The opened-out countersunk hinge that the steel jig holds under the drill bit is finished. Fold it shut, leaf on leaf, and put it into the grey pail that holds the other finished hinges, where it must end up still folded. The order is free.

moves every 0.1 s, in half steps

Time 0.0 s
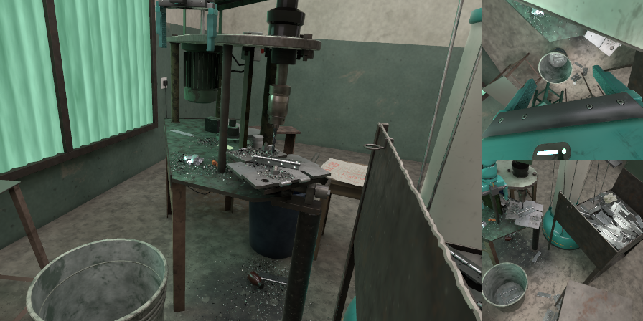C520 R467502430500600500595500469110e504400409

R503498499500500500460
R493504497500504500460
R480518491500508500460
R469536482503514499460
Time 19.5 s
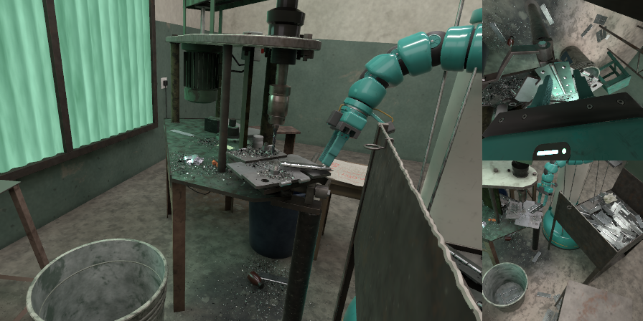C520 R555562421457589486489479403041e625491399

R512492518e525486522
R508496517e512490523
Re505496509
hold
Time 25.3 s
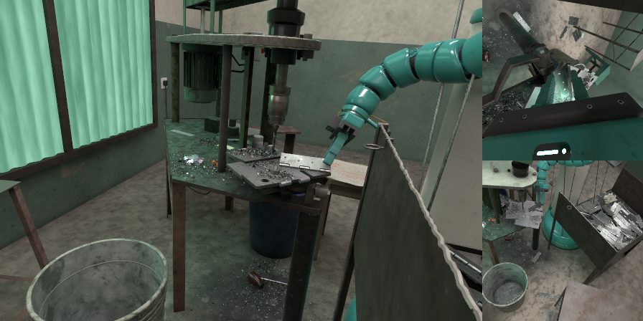C520 R556565424453578460491450414031e618497408

R495492502506500501500
R490496507509500500500e503494503
R494502508512500499500
R499508508512500499500
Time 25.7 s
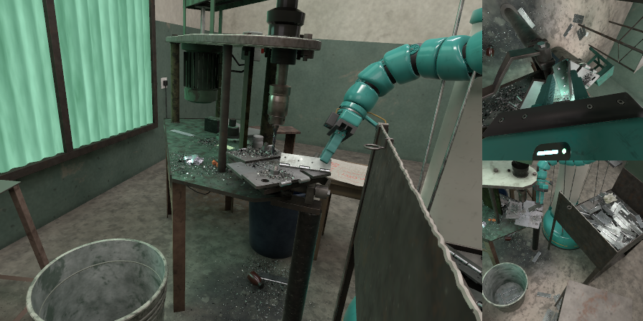C520 R554564425454581465490456411031e619495407

R502510505516500498500
R500508504519500497500e516494489
R501508503521500498500e519492491
R502506501518500499500e519492491
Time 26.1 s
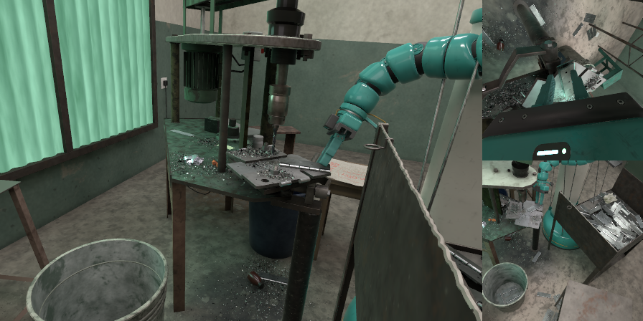C520 R555566427455586475490468406031e621494405

R501502498513500499500
R501500498509500500500e513492501
R500496500509500500500
R500492500507500499500
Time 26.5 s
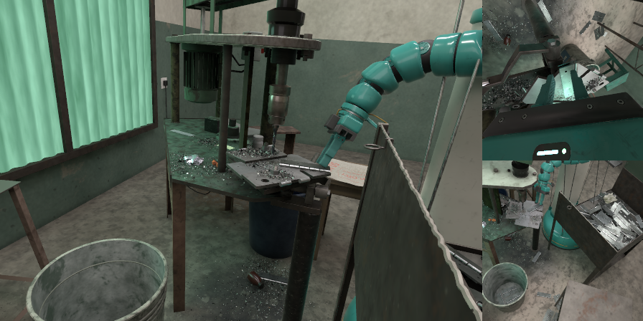C520 R554566427456588482490475404031e624492405

R501492498504500500500
hold
hold
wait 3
R503500499
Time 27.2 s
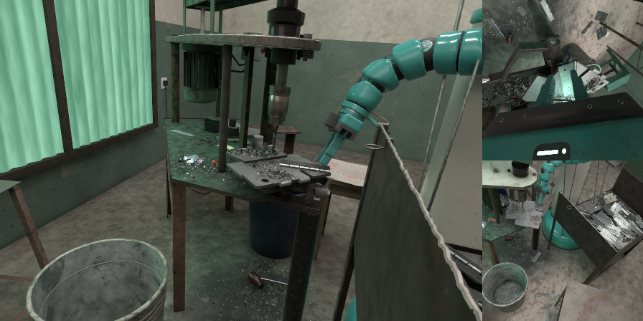C520 R554565427456588484490477403031e625492404

hold
hold
hold
R498494495507500499521
R495490491513500499500
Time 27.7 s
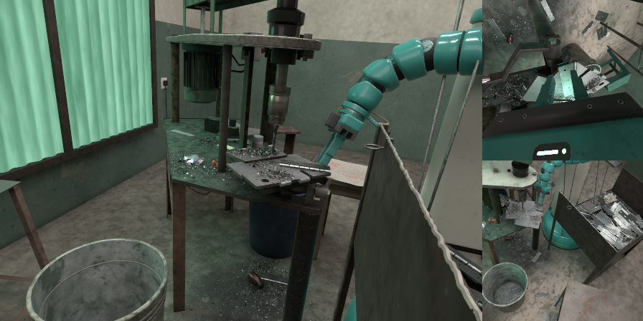C520 R554564426456589485490479403031e625492403

R490492489521500498500
R485496489525500498500
R483500490523500497500
R484500491518500499500
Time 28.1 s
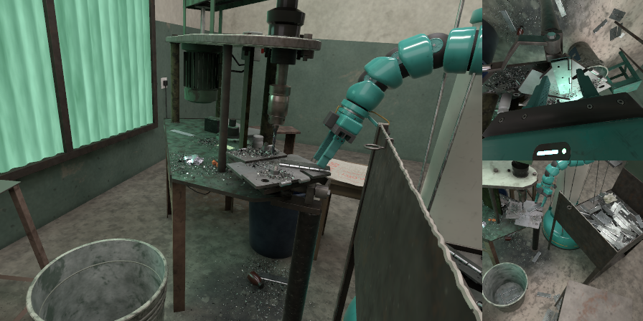C520 R551564424458591500490495401052e625492396

R488500497511500500500
R492500499
R497500501502500501500
R500500500
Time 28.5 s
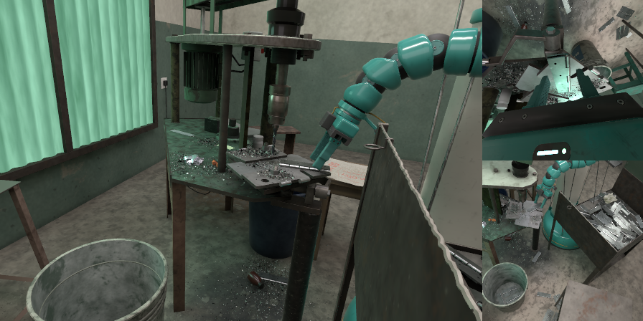C520 R549564424458591504490500401052e624493394

R500506500
R500512500
R501512498
R503508499
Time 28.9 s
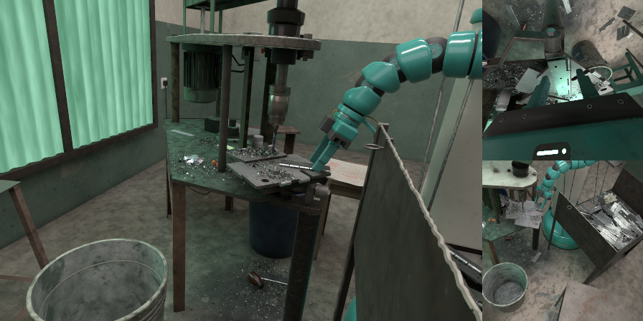C520 R549566424458591504490500401052e623493394

R503504499
hold
hold
R500500500500500500468
hold
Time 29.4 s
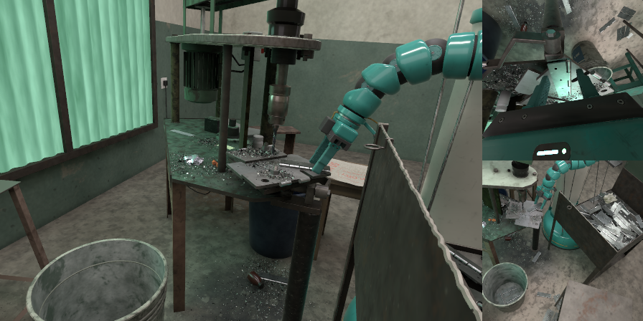C520 R549567424458591504490500401052e623494394

hold
hold
R503498499
R503494499
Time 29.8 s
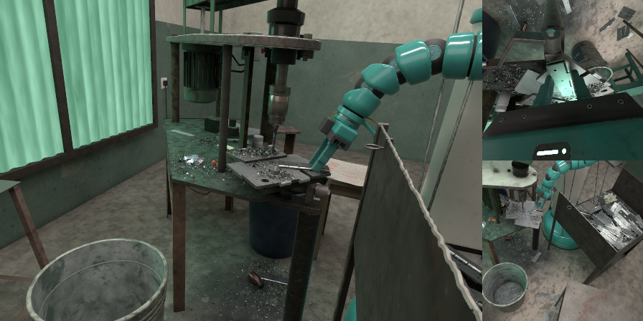C520 R549567424458591504490500401035e623494394

R502490501
R500480500
R500470500
R501460498
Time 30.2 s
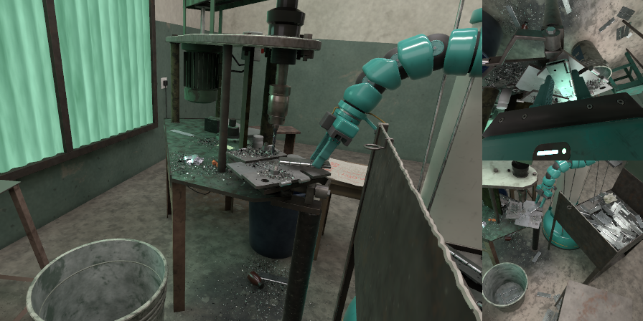C520 R549563424458591505490500401035e624492394

R500460500
R500474500
hold
hold
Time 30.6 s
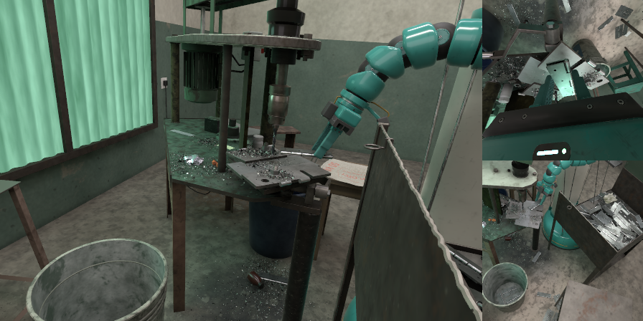C520 R549558424458591504490500401035e625490394

hold
R489488484501494503500
R477476468501486503500
R465468452501478503500e483498495
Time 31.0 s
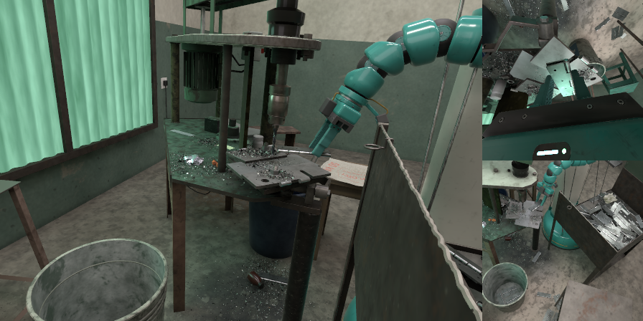C520 R546555419457590502496501400035e624490394

R455462443501474503500
R444454434500470504500
R436450426501468503500
R430452425501470503500
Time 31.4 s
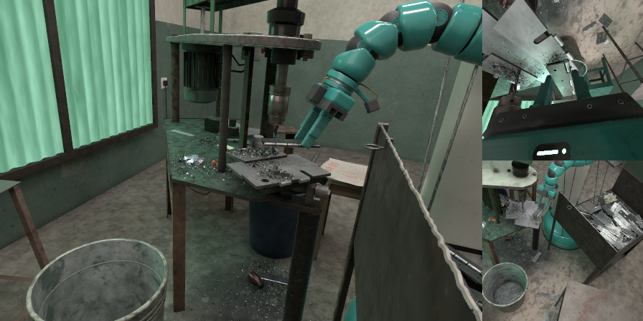C520 R534545405456590494518502402035e617489395

R426454430502472501500
R421456437500474500500
R417458440499476497500
R413460444500478496500
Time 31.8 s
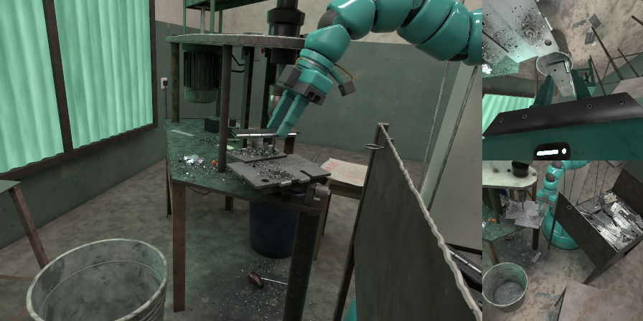C520 R517537392460591487535502407035e600489398

R412462448501482494500
R408464455501486492500
R409470458502488490500
R408472462502490490500
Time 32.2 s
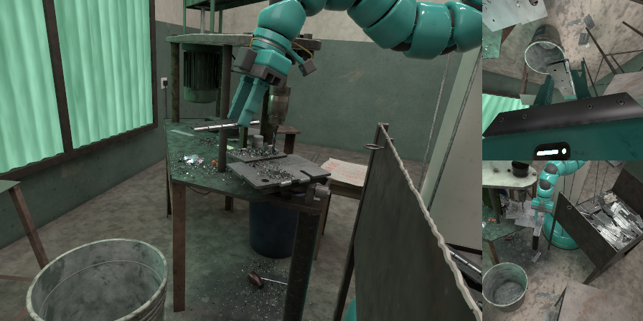C520 R497531382468594485545501411035e574486399

R405470467501492492500
R403474472500496489500
R401476476501498487500
R401478481502500486500
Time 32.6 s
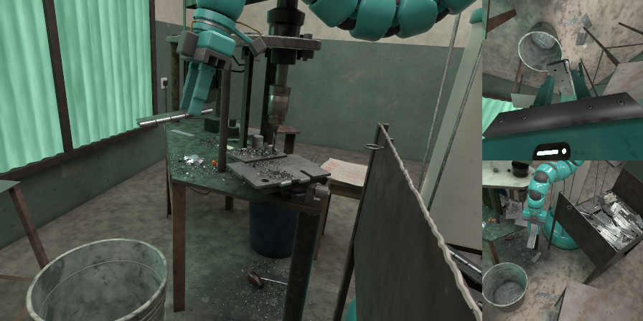C520 R476527376478596484548496412035e547479395

R401482487504502486500
R407484492503504488500
R415486495502504490500
R425486497502504490500
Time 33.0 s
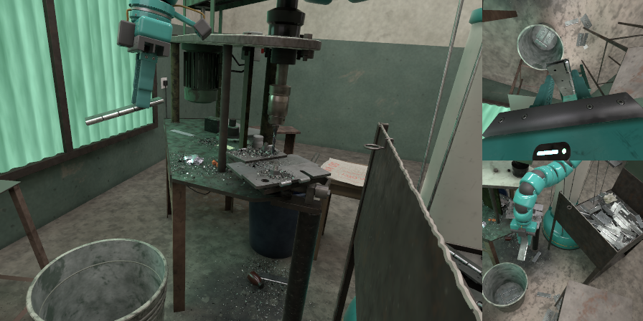C520 R456525374489598486546493411035e521467389

R435488498502506490500
R444490499501506492500
R456492500502504495500
R468492503502502496500e448454490
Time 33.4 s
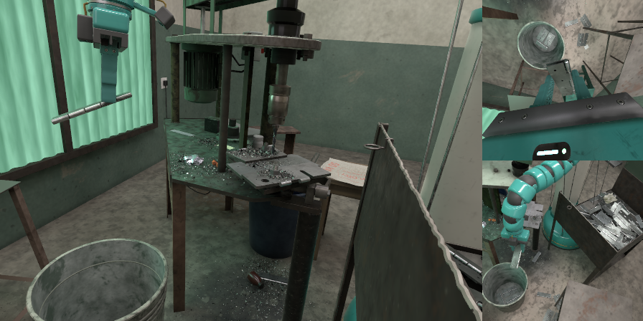C520 R445524373495599488543491410035e504453383

R485494504
hold
R501496503
hold
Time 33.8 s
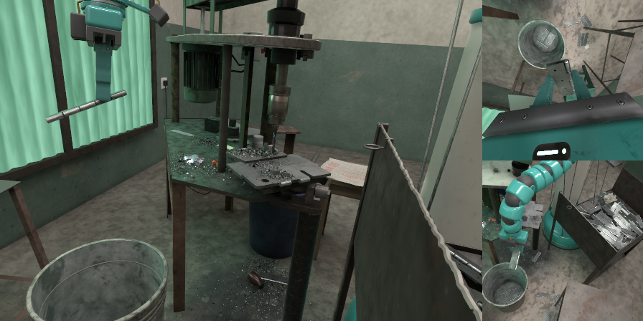C520 R443524373496599488542491410035e502450383

R502498501
hold
R503496503
hold
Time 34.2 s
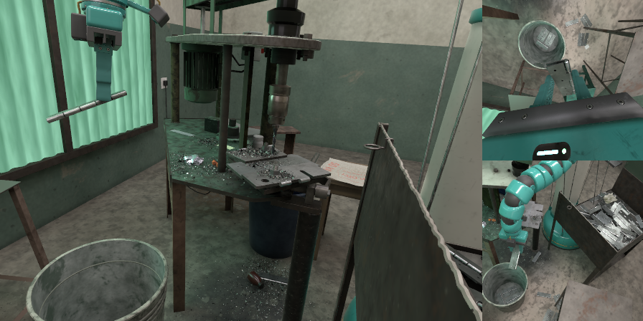C520 R443524374495599488542491410035e502451383

hold
R502498501
hold
hold
R502498501
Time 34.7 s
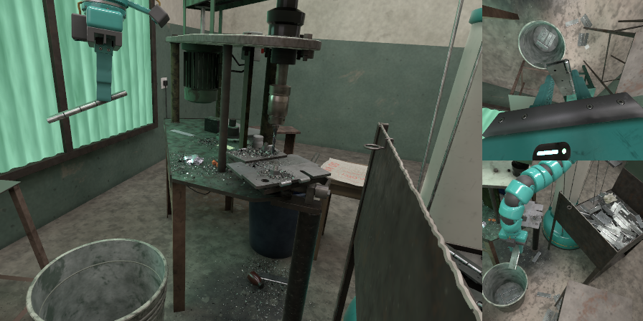C520 R443524374496599488542491410035e501451383

R502504501e494502499
R502512501e494512499
R502522501e496522500
R501528503e495528502
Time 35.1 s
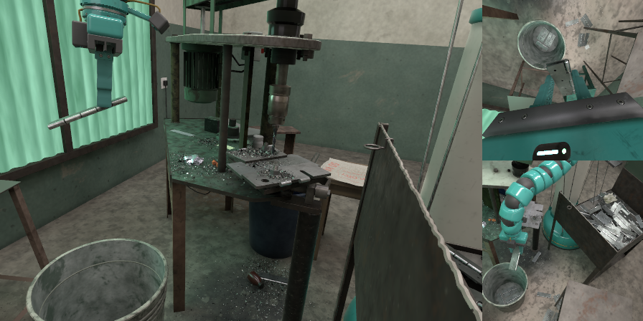C520 R443527373496599488542491410035e501454383

R501536503e496534500
R502542501e496540500
R502550501e494542499
R502550501e494542499
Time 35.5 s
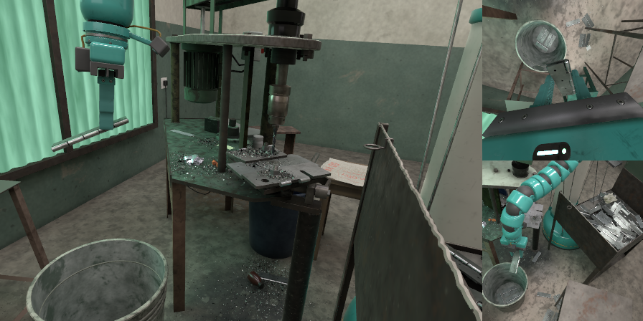C520 R443536373496599488542491410035e501463383

R502546501e496542500
R502540501e496542500
R502542501e495540502
R502538501e495538502
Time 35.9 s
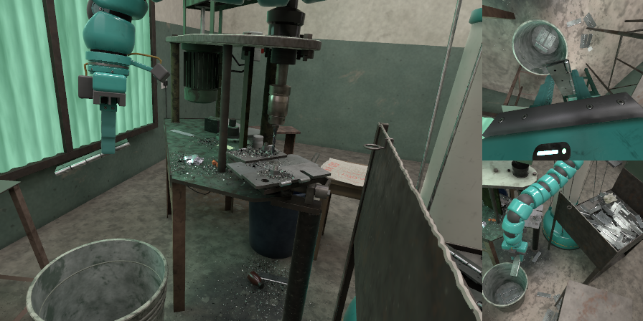C520 R443546373496599488542491410035e501473383

R502538501e496536500
R502536501e496538500
R503540499e496540500
R501538503e496538500
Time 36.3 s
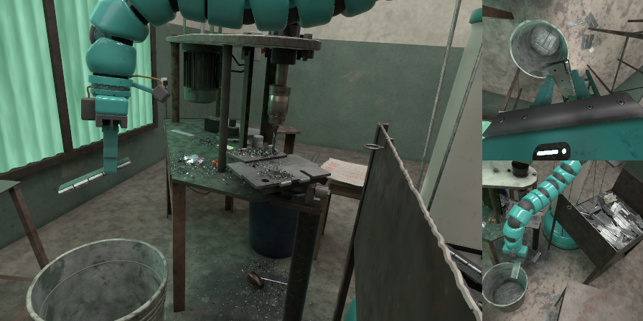C520 R443557374496599488542491410035e501482383

R502540501e496540500
R502542501e496542500
R502544501e496542500
R502542501e496540500
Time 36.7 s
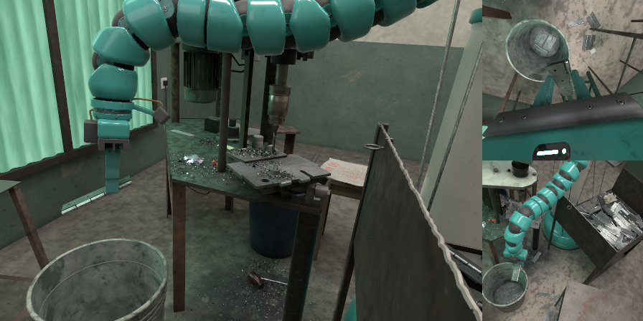C520 R443566374496599488542491410035e501491383

R502538501e496538500
R502540501e496538500
R502540501e496538500
R502538501e496538500
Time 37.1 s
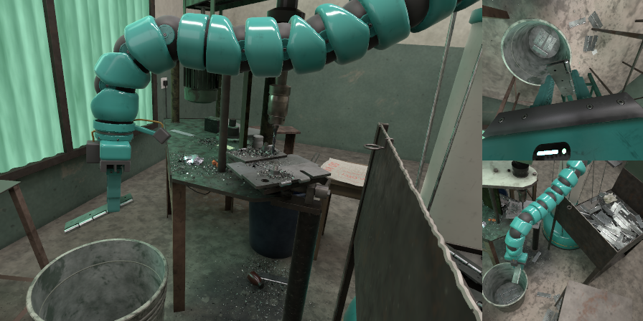C520 R443576373496599488542491410035e501500383

R502536501e496538500
R502540501e496540500
R502542501e496540500
R502540501e496540500
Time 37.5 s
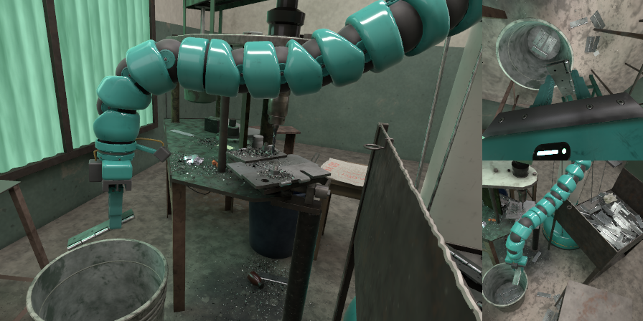C520 R444584374496599488542491410035e501509383

R502538501e496540500
R500540500e496540500
R501540498e496542500
R502536501e497542501
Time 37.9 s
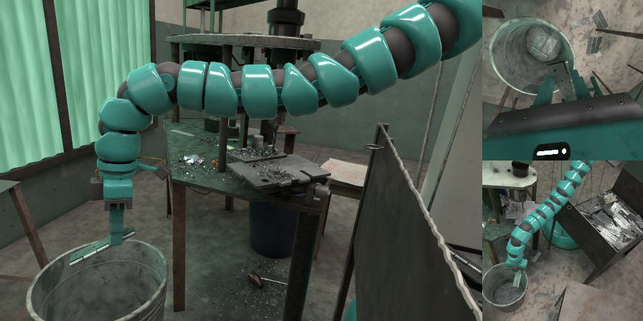C520 R443593374496599488542491410035e501519383

R501530503e497540501
R499522502e497528501
R501512498e496516500
R503504499e496504500
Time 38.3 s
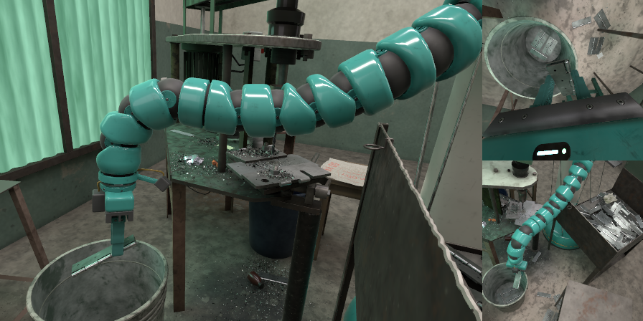C520 R443599374495599488542491410035e501526383

Re496498500
hold
hold
hold
